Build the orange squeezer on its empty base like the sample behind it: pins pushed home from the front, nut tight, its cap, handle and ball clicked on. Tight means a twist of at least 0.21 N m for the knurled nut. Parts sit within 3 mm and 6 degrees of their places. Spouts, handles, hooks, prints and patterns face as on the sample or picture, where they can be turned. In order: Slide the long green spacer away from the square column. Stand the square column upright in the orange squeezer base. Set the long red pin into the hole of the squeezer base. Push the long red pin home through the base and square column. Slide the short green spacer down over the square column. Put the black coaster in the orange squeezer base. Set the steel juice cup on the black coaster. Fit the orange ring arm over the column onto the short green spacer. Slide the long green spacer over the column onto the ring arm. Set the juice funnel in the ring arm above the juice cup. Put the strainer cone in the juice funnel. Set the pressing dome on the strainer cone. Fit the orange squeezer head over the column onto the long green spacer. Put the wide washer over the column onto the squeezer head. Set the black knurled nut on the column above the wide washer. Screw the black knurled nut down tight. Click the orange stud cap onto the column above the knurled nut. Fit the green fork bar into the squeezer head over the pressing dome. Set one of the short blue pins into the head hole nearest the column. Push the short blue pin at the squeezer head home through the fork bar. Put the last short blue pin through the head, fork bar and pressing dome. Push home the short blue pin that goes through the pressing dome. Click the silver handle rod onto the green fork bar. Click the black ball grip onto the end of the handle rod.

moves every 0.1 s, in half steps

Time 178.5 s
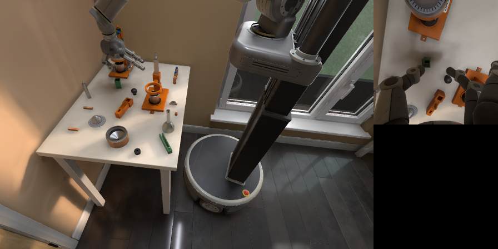C547 R416633474501598519598496517052t500461676i530625657m500537678r470625657e485512415

R460528487519500506500
R469534495512500503500
R482540499
R492532503
R497516502
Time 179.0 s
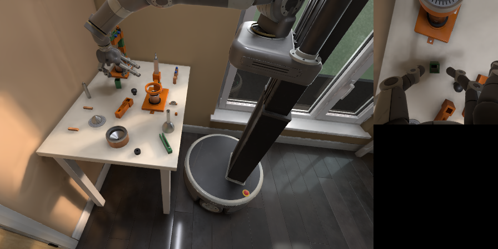C547 R411642473499596526598496517052t500461676i530625657m500537678r470625657e484524411

hold
hold
hold
hold
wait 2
R502518499
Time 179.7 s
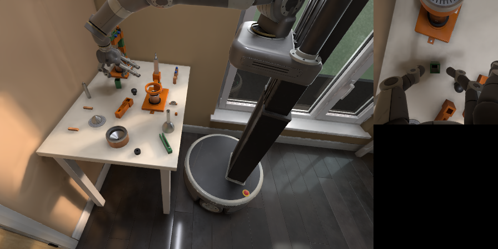C547 R410642473499597526598497517052t500461676i530625657m500537678r470625657e484525411

R500536497502498499500
R500540500
R500532500
R503524500
R502518499
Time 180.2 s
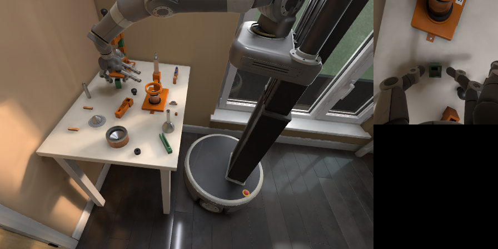C547 R411651473499596527598496518052t500461676i530625657m500537678r470625657e483532413

R500510500
hold
hold
hold
Rt500508500m500491500
Rt500512500m500488500
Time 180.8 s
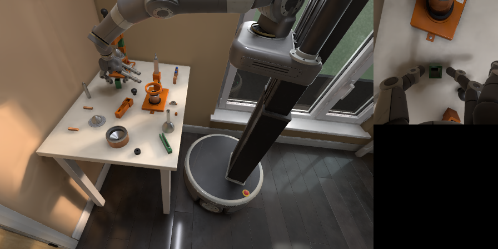C547 R411652473499596527598496518049t500463676i530625657m500535678r470625657e483532413

Rt500512500m500488500
Rt500504500m500499500
Rt500506498i500498502m500490497r500497502
Rt500514496i500493506m500477492r500494505
Rt500522492i500493506m500466485r500493506
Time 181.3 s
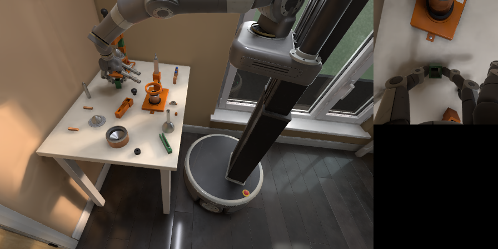C547 R411652473499596527598496518025t500474675i530622659m500522677r470622659e483532413

Rt500523491i500492506m500468485r500492506
R500490500t500523491i500492506m500468485r500492506
R500470500i500492506m500467485r500492506
R502444499500490500500i500492505r500492505
R502420499499476498500i500492505r500492505
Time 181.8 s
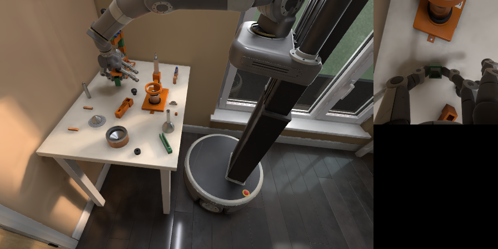C547 R411646473498596527598496521023t500475675i530610669m500521677r470610669e484527411

R506414498499460498500i500492505r500492505
R513424498500448500500i500492505r500492505
R520436497500442500500
R526440498499440498500
R530442497499440498500
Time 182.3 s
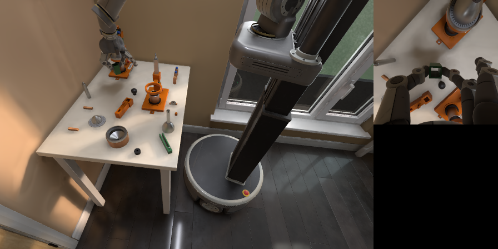C547 R414626472486596523576496565023t500475675i530600675m500521677r470599675e489498413

R536444495499442498500
R541448495499440498500
R544450495499440498500
R544454495499440498500
R545456494499440498500
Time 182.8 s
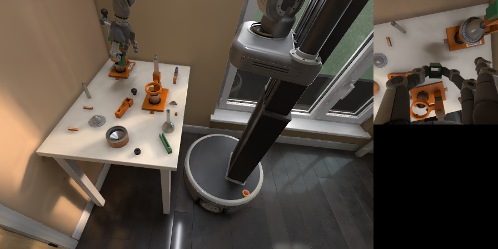C547 R425612470476596511528496596023t500475675i530599675m500521677r470599675e501473429

R548456494499440498500
R551458495499440498500
R551460495499440498500
R550460493497440500500
R550462493497442500500
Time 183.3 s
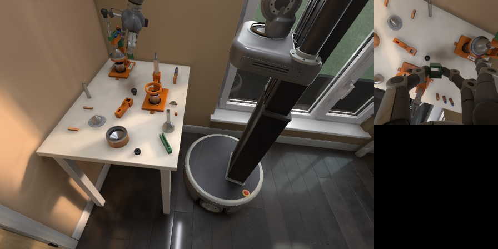C547 R439600468474596497471495595023t500475675i530599675m500521677r470599675e517458447

R551462495499442498500
R551462495498440497500
R550462493498440497500
R550462493499440498500
R550462493499440498500
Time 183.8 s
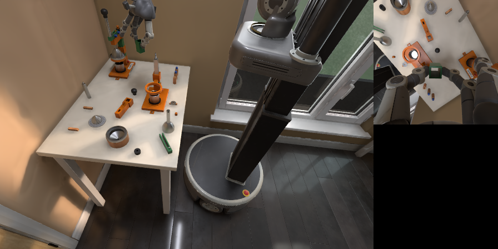C547 R453589465480597484423495564023t500475675i530599675m500521677r470599675e532451456

R550464493498442497500
R548468494498444497500
R542472493498452497500
R540476493498462497500
R534488495499472498500
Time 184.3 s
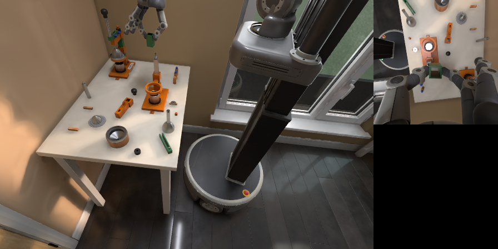C547 R466580463491597476402496520023t500475675i530599675m500521677r470599675e541446457

R526502495499482498500
R518520497499490498500
R507536500499494498500
R500534500
R498518501
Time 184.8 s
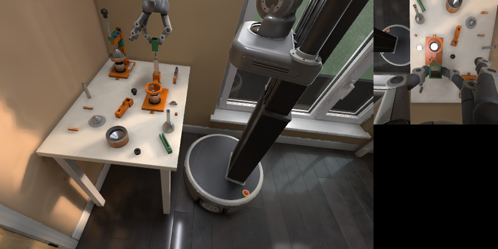C547 R470586463494597475401496509023t500475675i530599675m500521677r470599675e539448460

hold
hold
hold
hold
hold
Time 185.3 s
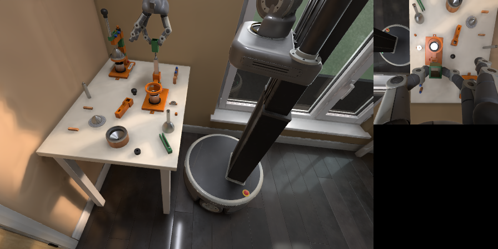C547 R470587463494597475401496510023t500475675i530599675m500521677r470599675e539448460

hold
R500508500
R499518498
R499524498
R500522500
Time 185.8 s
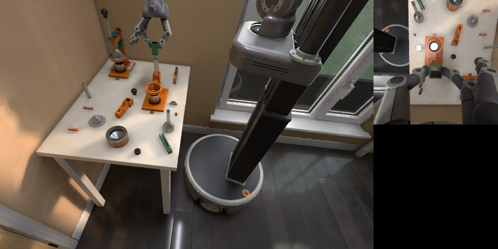C547 R469591462494597475401497510023t500475675i530599675m500521677r470599675e537450462

R500518500
R500518500
R500524500
R500532500
R500544500
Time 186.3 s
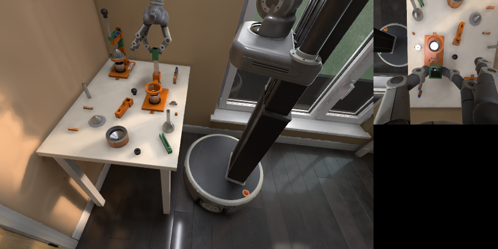C547 R469598462494597475401497510023t500475675i530599675m500521677r470599675e534453465

R500550500
R500552500
R500552500
R501546502
R501538502
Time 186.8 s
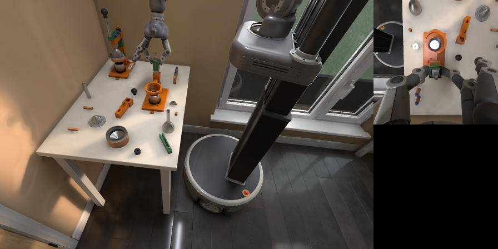C547 R469612463494597474401497510023t500475675i530599675m500521677r470599675e526461470

R500530500
R502524499
R500516500
R500510500
hold
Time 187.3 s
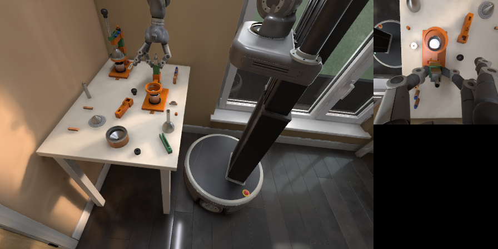C547 R469616463494597475401496510023t500475675i530599675m500521677r470599675e524465472

hold
Rt500517494m500475490
R502506499t500506498m500491497
Rt500499500m500501500
Rt500498500m500502500
Rt500497500m500502500
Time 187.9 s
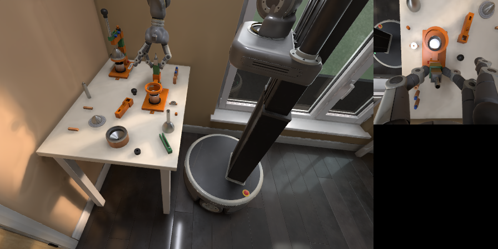C547 R470617463494597475401496510028t500473675i530599675m500524677r470599675e524465472

R500500500t500496500m500503500
Rt500491500i500512492m500508500r500512492
Rt500494501i500514491r500515491
Ri500515490m500505501r500516489
Ri500515489r500514489
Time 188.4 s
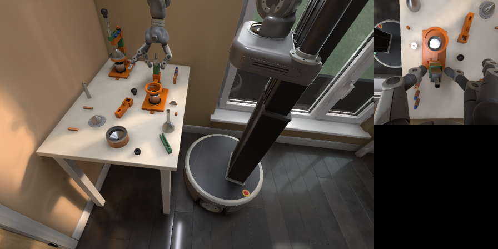C547 R470617463494597475401496510042t500466676i530612667m500532678r470613666e524465472

Rt500499500i500511491r500511491
Ri500508494
hold
hold
R500472500t500492500m500508500
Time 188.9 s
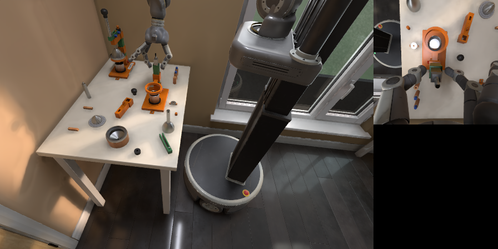C547 R470617463494597475401497510044t500465676i530624657m500532678r470624657e524465472

R500444500t500484500m500517500
R502438499t500477500m500524500
R500448497t500474500m500525500
R494464489502500499500
R489480476m500509499
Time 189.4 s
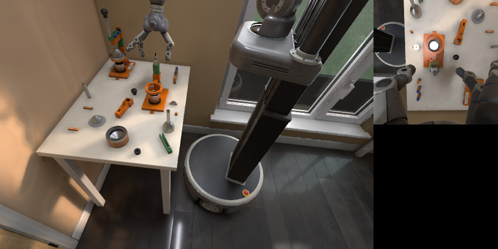C547 R469603461494597476401496510103t500436676i530624657m500563679r470624657e530456466

R482494456502500499500
R476504438504500499500
R469512421507500500500
R464518407507500500500
R462522401509500498500
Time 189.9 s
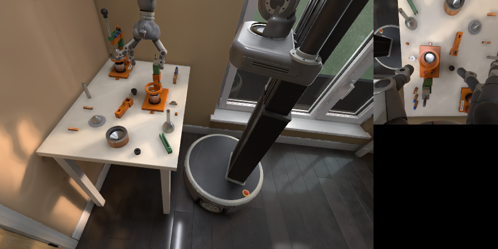C547 R461606441495598481401497510108t500433676i530624657m500565678r470624657e523457455

R461522404509500498500
R461522404507500500500
R463524403507500500500
R461524404508500501500
R463524403508498501500
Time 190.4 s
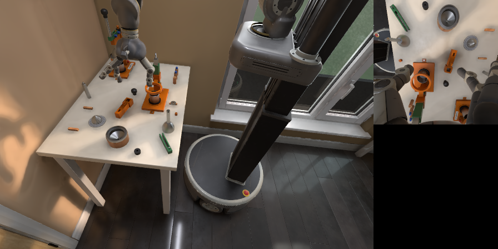C547 R450612414496599488401497510108t500433676i530624657m500565678r470624657e510462434

R464524405507498500500
R463524406507500500500
R463526406508500501500
R463528406508500501500
R465532409507500500500
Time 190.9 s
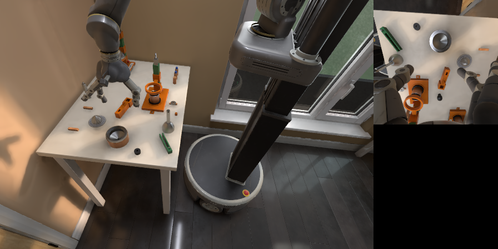C547 R439620388497600496400498510108t500433676i530624657m500565678r470624657e502473411

R468536417507500500500
R474538435506500501500
R482540456504498502500
R491548477
R497554492501500502500
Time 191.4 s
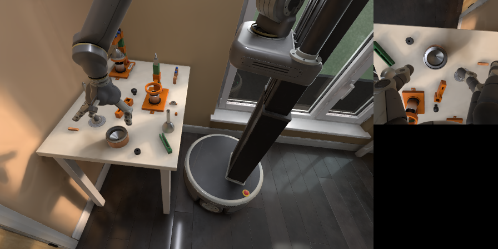C547 R434632375498600500400498509108t500433676i530624657m500565678r470624657e497487397

R499558498
R500554500
R501532502
R498508501
R500498500
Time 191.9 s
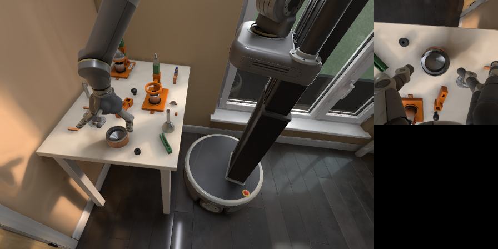C547 R434641375498600500400498509108t500433676i530624657m500565678r470624657e494495395

hold
hold
hold
hold
R500518500
R498536501
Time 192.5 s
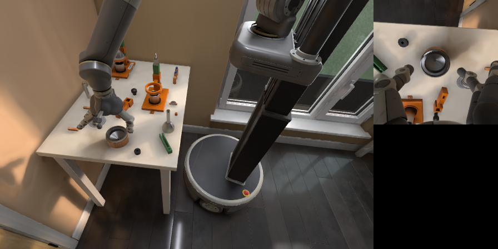C547 R434644375498600500400498509108t500433676i530624657m500565678r470624657e494496395

R501540502502500499500
R500532500
R500524500
R500518500
R501510502
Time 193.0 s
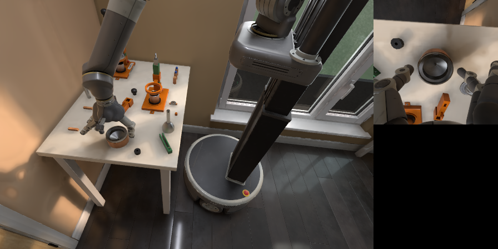C547 R434651375498600501400498509108t500433676i530624657m500565678r470624657e492503394

hold
R500498500
hold
Rt500507500m500495500
Rt500515500m500488500
Rt500513500m500487500
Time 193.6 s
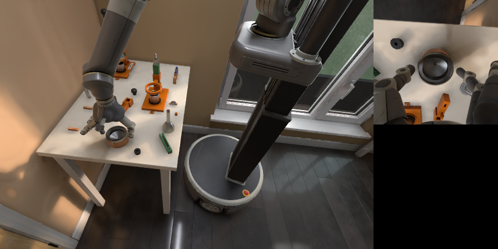C547 R434651375498600501400498509097t500439676i530624657m500560678r470624657e492503394

Rt500507500m500489500
Rt500492500m500495500
Rt500497500i500499501m500493500r500499501
Rt500505500i500494505m500485499r500493505
Rt500507500i500493506m500486499r500493506
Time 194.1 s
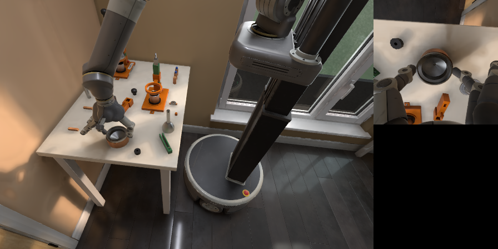C547 R434651375498600501400498509086t500441676i530623659m500550678r470622659e492503394

Ri500492506r500492506
Rt500508500i500492506m500486499r500492506
R503498500t500509500i500493505m500485499r500492506
R503484500i500492505m500483498r500492505
R502468499t500510500i500494504m500482498r500494504
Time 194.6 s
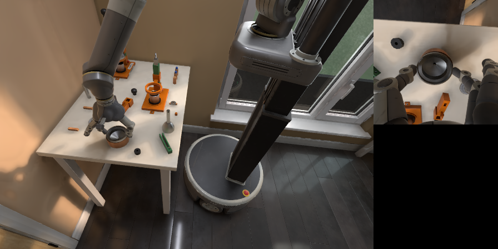C547 R434650375498600501400498509084t500443676i530611668m500549678r470610669e492502394

R500450500i500494504m500481497r500495503
R501440502t500511499i500494504m500480497r500495503
R500440500t500512499m500479497r500495502
R501446502t500513499i500496502m500478497r500495502
R504456509t500514499m500477496r500495502
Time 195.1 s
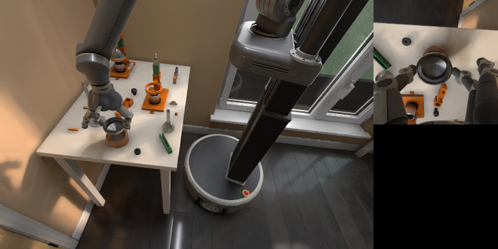C547 R434635375498600501400497509083t500442676i530603673m500548678r470601673e496491395

R508466521t500515499i500497501m500476496r500496502
R520472540i500496502r500496502
R530474557i500495502r500497502
R536472575502500499500
R541472586
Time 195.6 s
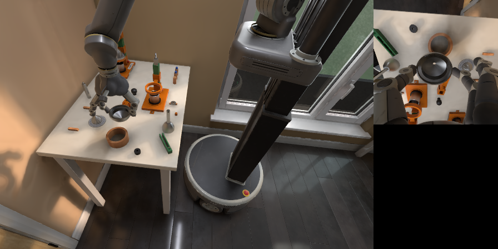C547 R440627387498600501400498509083t500443676i530596675m500548678r470596676e500479403

R544474589
R545476588502502499500
R547476590
R547478590503500498500i500499501r500499500
R545478591
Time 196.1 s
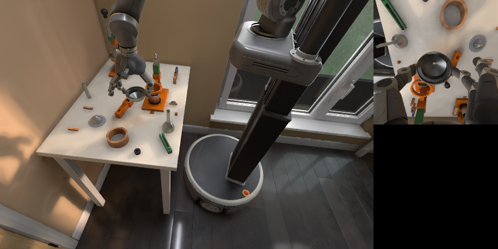C547 R453620412498600502400498509082t500443676i530596676m500548678r470595676e506467416

R544478589
R545478588502500499500
R543480585
R534486569
R525492551
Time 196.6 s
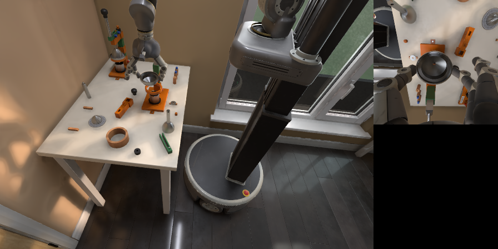C547 R465615435498600503400498509082t500443676i530595677m500548678r470595676e513459430

R517504533
R510516520
R504532509502500499500
R501538504
R500526500
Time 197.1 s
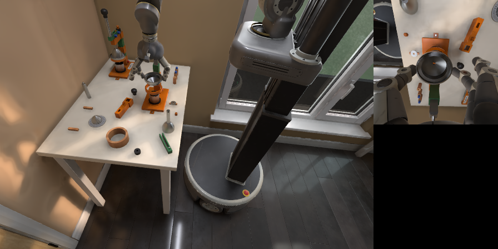C547 R467620440499600504400499509082t500443676i530595677m500548678r470595676e510462433

R500508500
hold
hold
hold
hold
